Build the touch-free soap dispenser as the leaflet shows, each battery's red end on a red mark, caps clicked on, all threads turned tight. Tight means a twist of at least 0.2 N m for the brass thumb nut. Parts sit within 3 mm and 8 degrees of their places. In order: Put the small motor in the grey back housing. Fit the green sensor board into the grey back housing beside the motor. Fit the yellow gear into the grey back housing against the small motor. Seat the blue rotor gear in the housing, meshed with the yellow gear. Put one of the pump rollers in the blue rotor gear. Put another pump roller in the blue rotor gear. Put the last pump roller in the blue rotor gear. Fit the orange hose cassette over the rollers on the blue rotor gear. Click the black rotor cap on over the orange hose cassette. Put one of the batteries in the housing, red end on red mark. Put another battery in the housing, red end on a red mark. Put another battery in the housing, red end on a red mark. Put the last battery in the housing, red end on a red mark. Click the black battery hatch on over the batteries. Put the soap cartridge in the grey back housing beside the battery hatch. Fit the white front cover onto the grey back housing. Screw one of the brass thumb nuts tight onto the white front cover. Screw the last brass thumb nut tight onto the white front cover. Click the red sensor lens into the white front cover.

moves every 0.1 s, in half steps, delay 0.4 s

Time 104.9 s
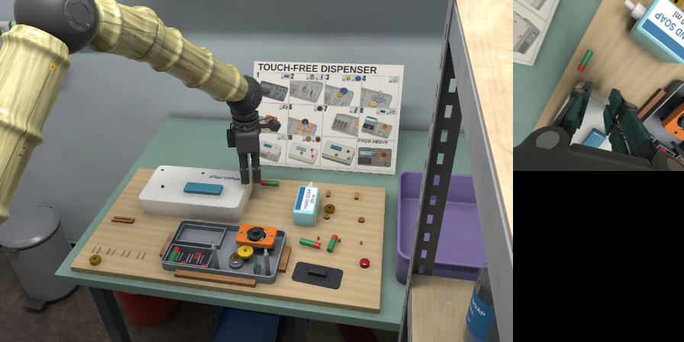C536 R483685515500600503496503400030e418558442

R502520501501502498500
R500510500
hold
R498500499
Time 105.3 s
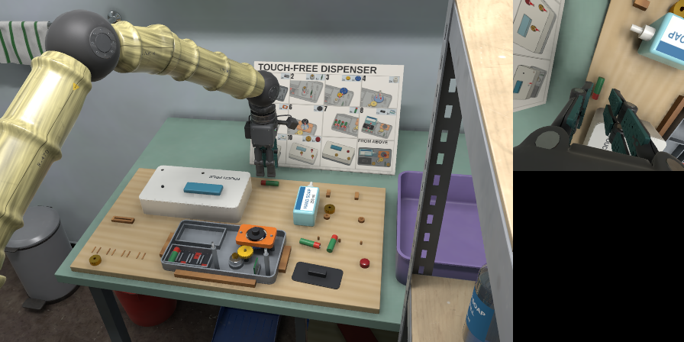C536 R491691523500600500479500402030e421570448

hold
hold
hold
R499510498
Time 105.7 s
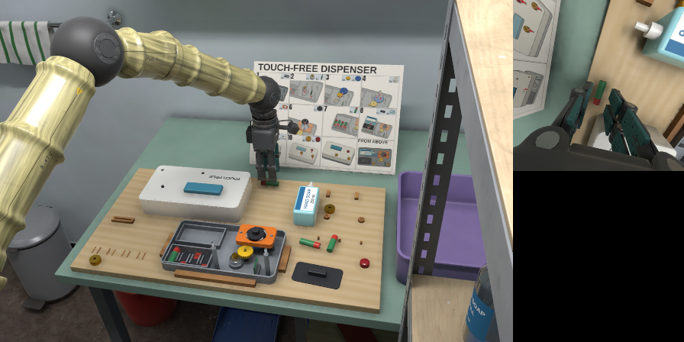C536 R491694524500600500479500402030e421571449

R499522498500502500500
R501526498
R500522500
R498518499
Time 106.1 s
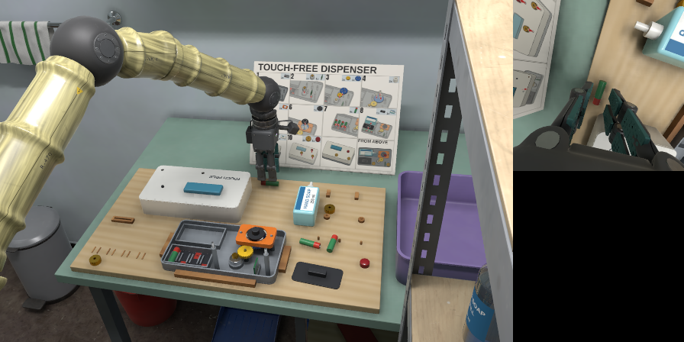C536 R491694523501600500479500402030e421571449

R498512499
R500506500
hold
hold
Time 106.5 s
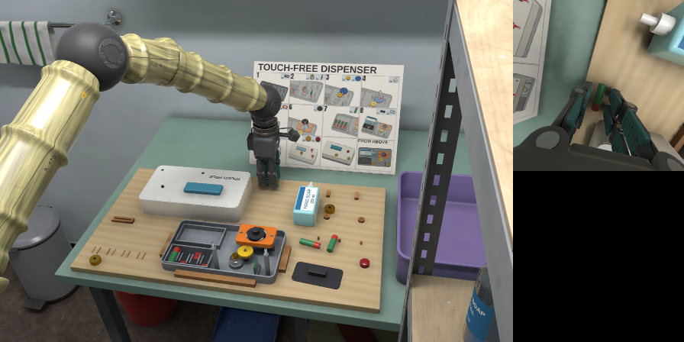C536 R491700523500600500478500402030e422574450

R498498499500502500476
hold
hold
hold
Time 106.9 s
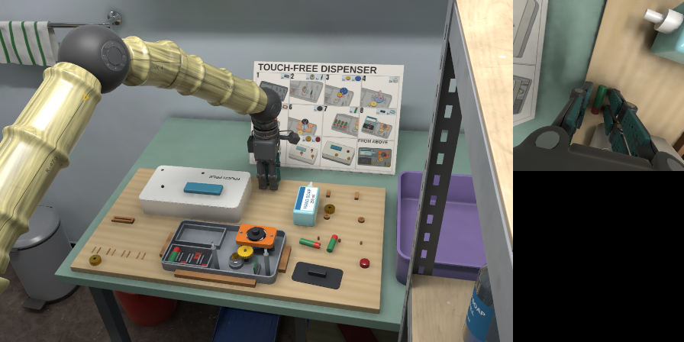C536 R491701523500600500478500402030e422575450

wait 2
R498480499
R499460498
R497440497500496500500
R491434487498492499500
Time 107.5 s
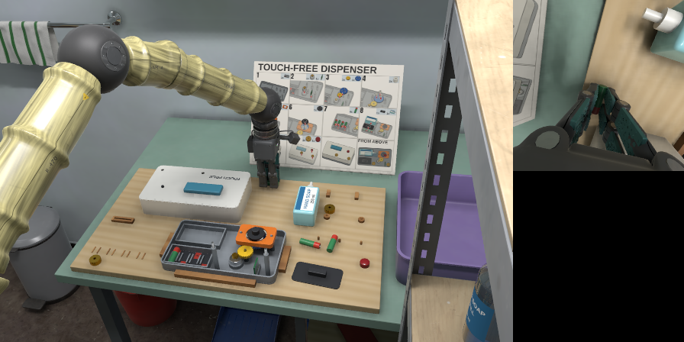C536 R491701523500600500477500403014e422575451

R472438454494478500500
R452450420492460500500
R440464397488446499500
R434478389485436500500
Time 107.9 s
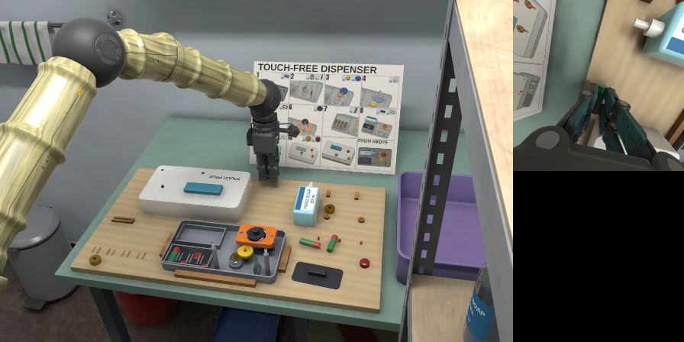C536 R491691523500600500479500402014e420567447

R434486389482428497500
R436488388483424495500
R435488388483422493500
R435488388484422491500
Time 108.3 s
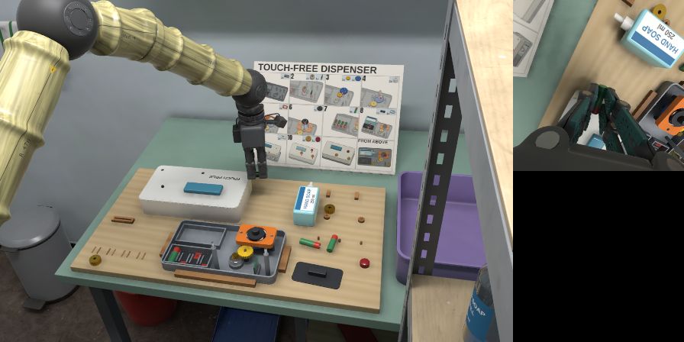C536 R480682505502600494512494401014e414548436

R434494389487424488500
R437502392489430488500
R444524405491442489500
R456544423494454492500
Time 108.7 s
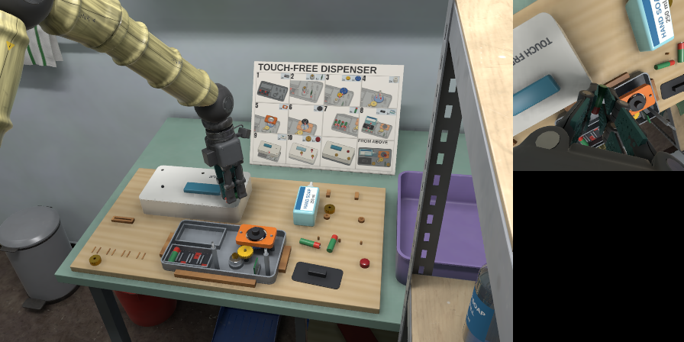C536 R466679480513598487564482425014e403532424

R473554455495468494500
R489550480497480497500
R497538495
R501524498
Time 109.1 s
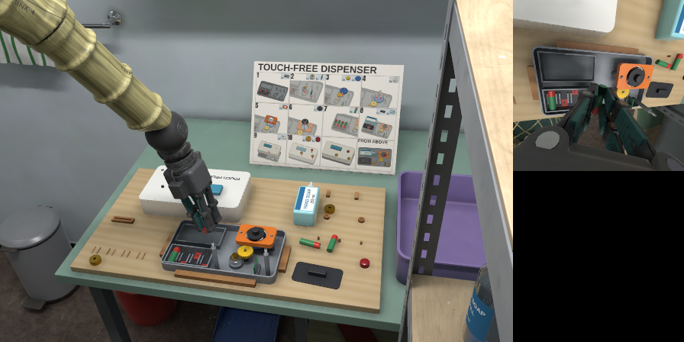C536 R453682458527596490589471466014e391525419

R499510498
R498502499502500499500
hold
R500500500500500500500
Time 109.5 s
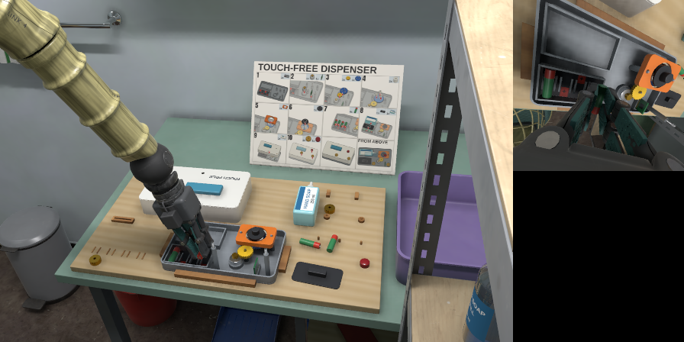C536 R451692454530595492592469478014e390530425

hold
hold
hold
hold
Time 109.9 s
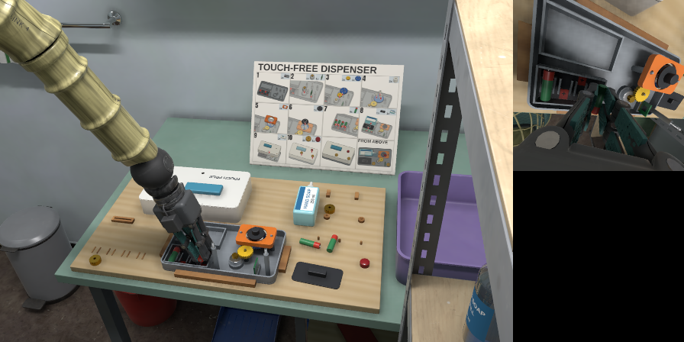C536 R451693454531595493592469478014e389531426

R499502502
R499506502
R498510501499500502500
R498510499
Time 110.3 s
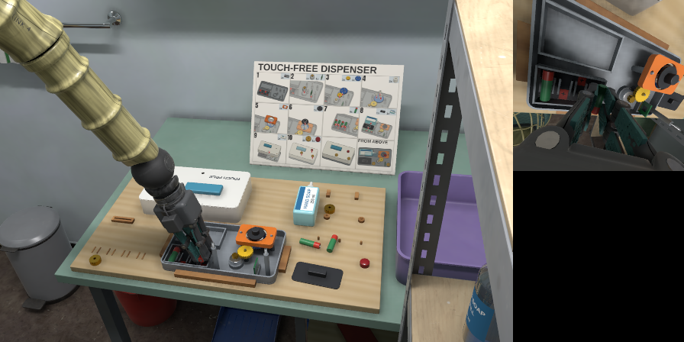C536 R451693454530595493592469478014e389531426

R500512500
R500512500
R500510500
R500506500
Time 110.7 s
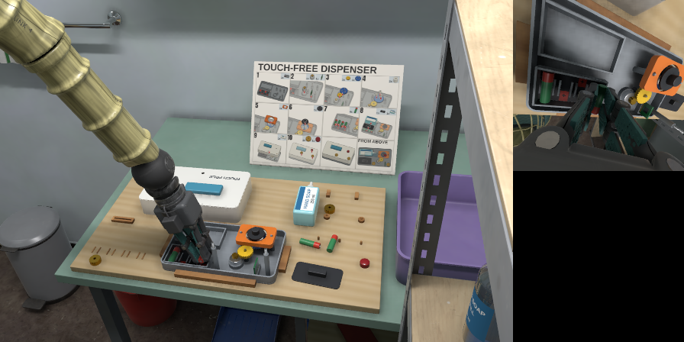C536 R451695454530595493593469478014e391532427

hold
R498500499
hold
hold
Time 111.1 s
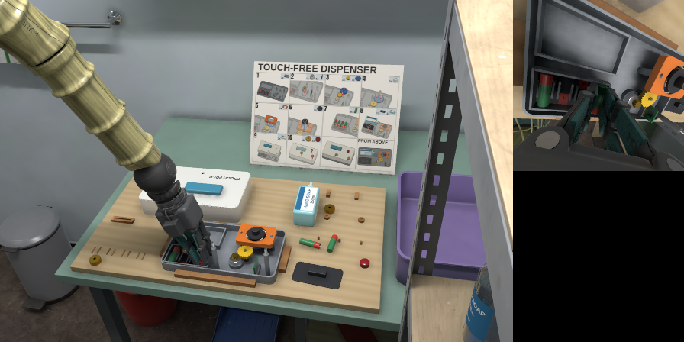C536 R451697454530595492593469478014e391534429

R500500500500500500510
R500500500500500500504
hold
hold
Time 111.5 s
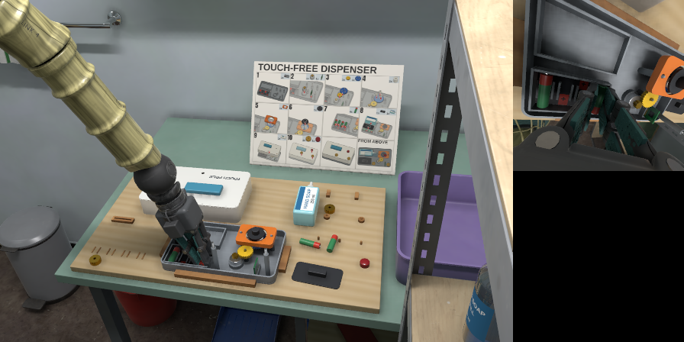C536 R451698454530595493593469478014e391534429

hold
hold
R500484500
R500466500
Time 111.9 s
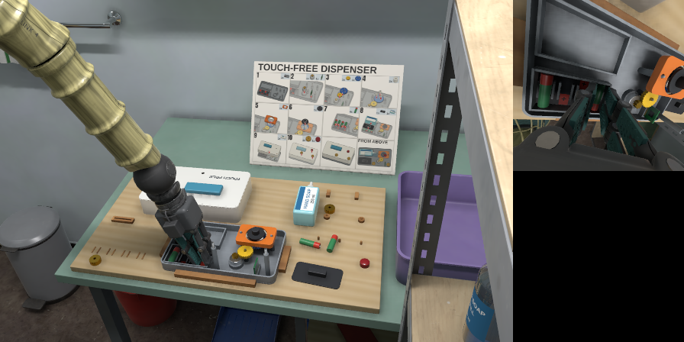C536 R451697454530595493593469478018e391534429

R498450499
R498438499
R500420500500498500500
R510410501500494500504
R551438504499476504500
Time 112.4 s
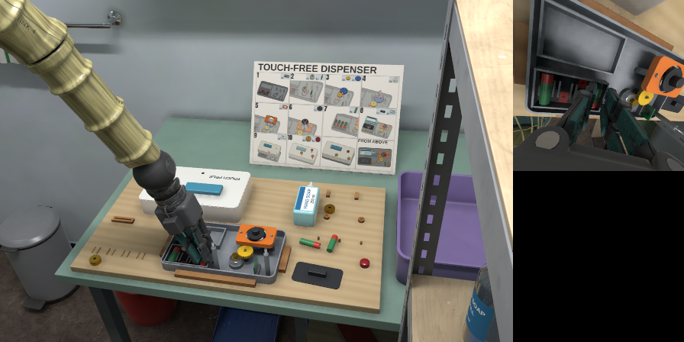C536 R451693454530595493593469478018e390529423

R592480512500454506506
R615512519500438508500e643510452
R614522516500430508500e639524459
R602520513498428508500e636532456
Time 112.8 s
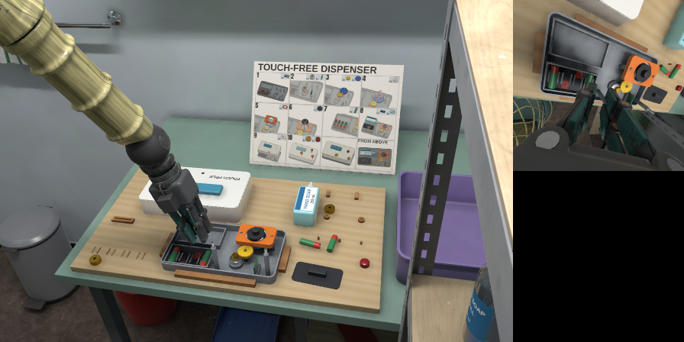C536 R453675455530595495594469482022e394519408

R596520513498428508500e633540449
R600524514498428508500e626548451
R604528513496430505500e617556457
R596528513496436505500e601560469
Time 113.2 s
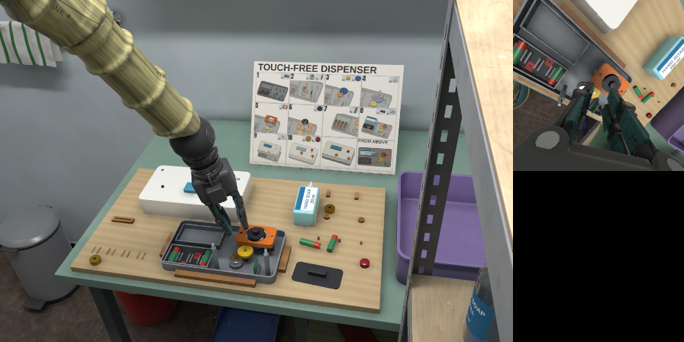C536 R477677458523597506593476528026e425523397

R584530512497446503500e591564474
R568532509498458501500e577560478
R544534504498474499500e553548488
R522532502501488498500e529532500
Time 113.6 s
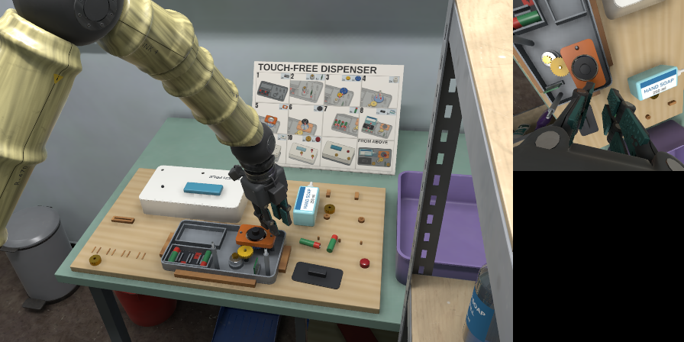C536 R499683461512599512566483573026e452535388

R506522502501496498500
R496512501
hold
R494498500
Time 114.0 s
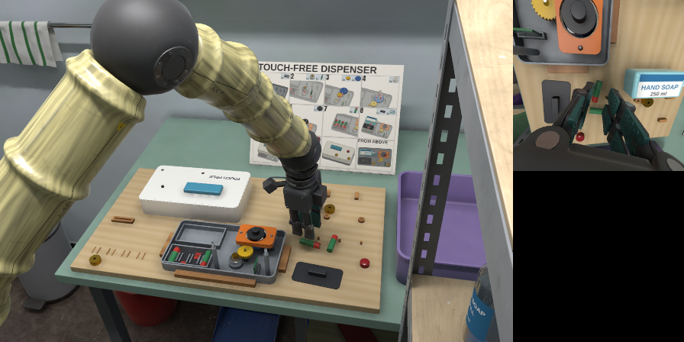C536 R513691462506599512545486588026e465546385

R496498499
hold
hold
hold
